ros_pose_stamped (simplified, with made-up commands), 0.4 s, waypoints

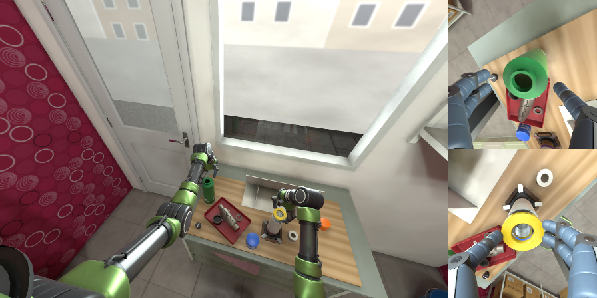R 517 -236 238, -1 0 -100, -83 -56 1, 56, tips 0 -37 145, 12 36 146, -12 36 146. L 703 151 222, -19 17 -97, 72 -65 -26, 92, tips 0 55 146, 12 -54 147, -12 -54 147. Base. Camera 119 6 982, 75 6 -66, 8 -100 0
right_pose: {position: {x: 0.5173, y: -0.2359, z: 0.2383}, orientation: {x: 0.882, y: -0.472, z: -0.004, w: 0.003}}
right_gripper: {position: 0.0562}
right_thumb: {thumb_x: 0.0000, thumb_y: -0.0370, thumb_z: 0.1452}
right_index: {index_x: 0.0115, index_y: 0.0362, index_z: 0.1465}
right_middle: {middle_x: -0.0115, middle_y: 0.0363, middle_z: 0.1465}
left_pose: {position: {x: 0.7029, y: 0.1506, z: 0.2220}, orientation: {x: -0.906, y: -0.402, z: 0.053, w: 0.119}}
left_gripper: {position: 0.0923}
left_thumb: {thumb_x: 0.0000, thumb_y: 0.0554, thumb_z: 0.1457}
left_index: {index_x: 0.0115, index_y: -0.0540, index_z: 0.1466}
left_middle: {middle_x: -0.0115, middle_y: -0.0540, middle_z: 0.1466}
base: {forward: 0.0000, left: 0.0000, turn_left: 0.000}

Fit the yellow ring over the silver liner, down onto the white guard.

right_pose: {position: {x: 0.5174, y: -0.2353, z: 0.2359}, orientation: {x: 0.882, y: -0.472, z: -0.004, w: 0.003}}
right_gripper: {position: 0.0414}
right_thumb: {thumb_x: 0.0000, thumb_y: -0.0287, thumb_z: 0.1442}
right_index: {index_x: 0.0115, index_y: 0.0303, index_z: 0.1456}
right_middle: {middle_x: -0.0115, middle_y: 0.0294, middle_z: 0.1455}
left_pose: {position: {x: 0.7031, y: 0.1506, z: 0.2096}, orientation: {x: -0.906, y: -0.402, z: 0.053, w: 0.119}}
left_gripper: {position: 0.0926}
left_thumb: {thumb_x: 0.0000, thumb_y: 0.0556, thumb_z: 0.1456}
left_index: {index_x: 0.0115, index_y: -0.0543, index_z: 0.1466}
left_middle: {middle_x: -0.0115, middle_y: -0.0544, middle_z: 0.1465}
